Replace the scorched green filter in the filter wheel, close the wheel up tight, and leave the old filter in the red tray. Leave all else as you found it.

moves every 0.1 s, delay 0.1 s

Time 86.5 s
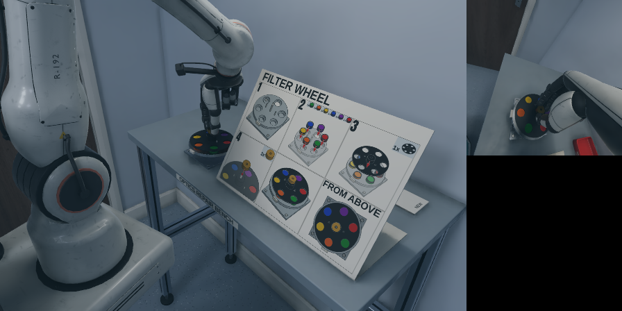C532 R487611474499600499491500600014t521546676i534583678m509579677r485561579l469560572e439492376

R499500498500526498500
R499500498500522498500
R499499498500519499500
R499499498500516499500
R499499498500515499500
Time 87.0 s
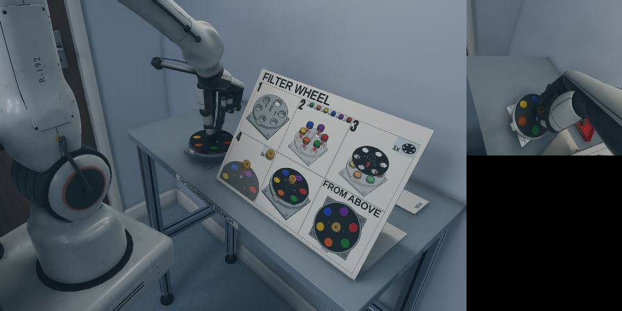C532 R487611474499600500532501595014t521546676i534584678m509579677r485561579l469560572e432492369

R499499498500513499500
R499499499500512499500
R499499499500512499500
R499499499499512500500
R499498499499511500500
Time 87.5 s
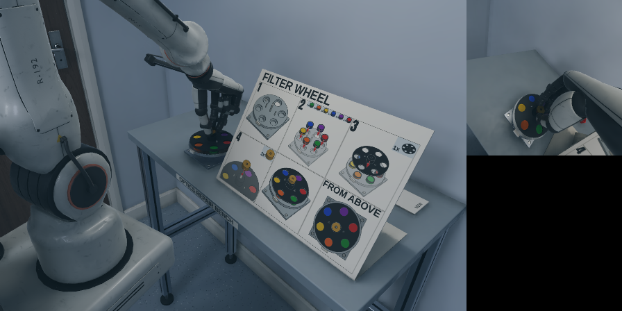C532 R487611473499600500556501583014t520546676i534583678m509580677r485561579l469560572e431492367

R499498499500510499500
R500498499500507499500
hold
hold
Rt504511497m500499500
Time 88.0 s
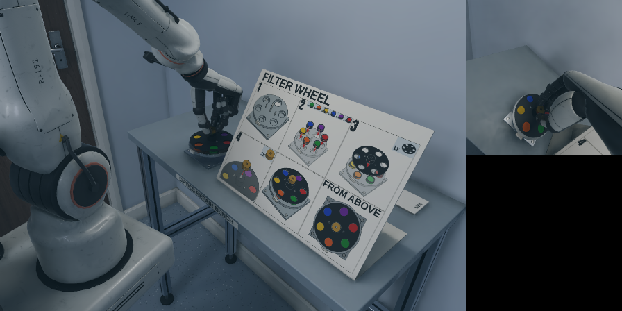C532 R487611473500600500563500578014t520546676i534584678m509580677r485561579l469560572e431492366

R501501500t502505499i499495499m500499500
R502504503t500499500i500501500m500500499
R500504510m500502500
R499503516t501500499i500503500m500503500
R503501519t502502499i500503500m500503500
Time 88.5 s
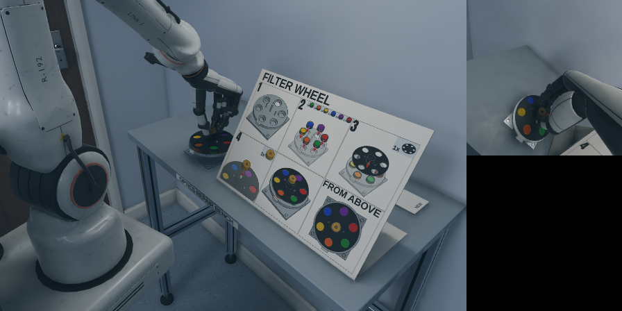C532 R487612477500600499563501578027t518535678i533585678m509581677r485561579l469560572e433492370

R508500520t502505499i500504500m500504500
R515500516t502505498i500510500m500512501r500499502l500500503
R520499509t499504498i500513500m500516501r500497509l501497507
R522499500t494505497r500498506l502495507
R519500492t489504498i500504500l501498506
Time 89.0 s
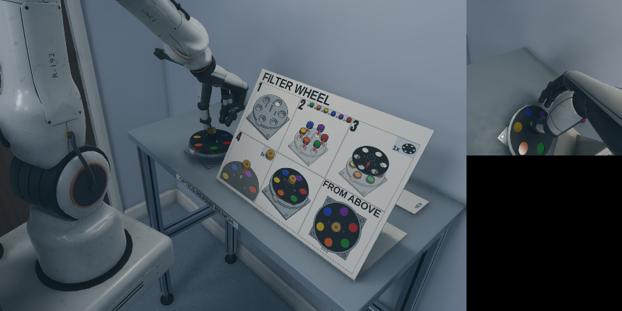C532 R493612483499600500564501577051t537527677i533599678m509598678r486558586l470556579e437492377

R513500486t486507498r501498505l500501504
R507500481t480508499l500501504
R500500480t475506499
R494500481t470501501r500500503
R489501486t465495501l501499501
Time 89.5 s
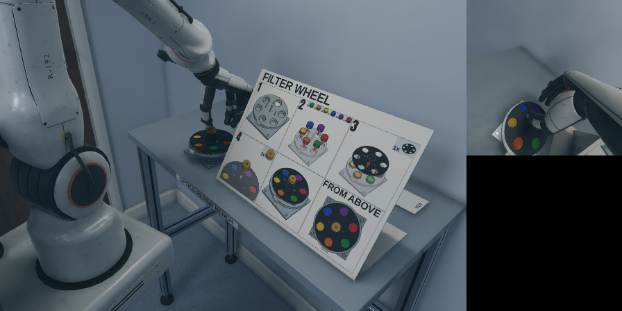C532 R493612479500600502565499576034t547544673i533599678m509599678r487556592l469556584e434492373

R486501492498495500500t462488502r499501502
R488502499t462483502
R492504504t464479502
R500505507t462479500
R506505508t465479499
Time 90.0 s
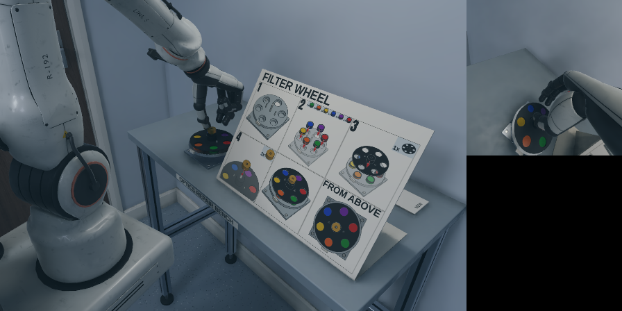C532 R488611482500600501564499577040t525538675i533599678m509599678r486557594l470556584e435492374

R513506504t468482498
R518505498
R520505490
R519505483t469499496
R514506477t466502495
